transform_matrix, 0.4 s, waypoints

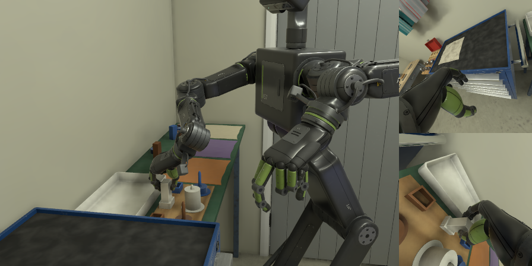R 465 49 70, -15 -38 -91, 90 -43 3, 20, tips 16 29 124, 23 64 125, 7 64 125, -10 43 56, -22 42 51. L 331 529 237, 1 0 -100, -99 -17 -1, 64, tips 15 -7 125, 24 -86 125, 6 -86 125, -10 -40 66, -22 -39 60. Base. Camera 620 1065 532, -24 -93 -28, -97 26 -2
right matrix: 0.398 0.904 -0.154 0.465 0.820 -0.426 -0.382 0.049 -0.411 0.026 -0.911 0.070; gripper: 0.020; thumb: 0.016 0.029 0.124; index: 0.023 0.064 0.125; middle: 0.007 0.064 0.125; ring: -0.010 0.043 0.056; little: -0.022 0.042 0.051
left matrix: 0.167 -0.986 0.007 0.331 -0.986 -0.167 0.002 0.529 0.000 -0.007 -1.000 0.237; gripper: 0.064; thumb: 0.015 -0.007 0.125; index: 0.024 -0.086 0.125; middle: 0.006 -0.086 0.125; ring: -0.010 -0.040 0.066; little: -0.022 -0.039 0.060
base: 0.000 0.000 0.000

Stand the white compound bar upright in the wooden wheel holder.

right matrix: 0.398 0.904 -0.153 0.466 0.820 -0.426 -0.381 0.049 -0.410 0.026 -0.912 0.060; gripper: 0.005; thumb: 0.016 0.046 0.119; index: 0.023 0.055 0.123; middle: 0.006 0.055 0.121; ring: -0.010 0.042 0.056; little: -0.021 0.042 0.051
left matrix: 0.167 -0.986 0.007 0.332 -0.986 -0.167 0.003 0.529 -0.002 -0.008 -1.000 0.237; ring: -0.010 -0.040 0.065; little: -0.021 -0.039 0.060
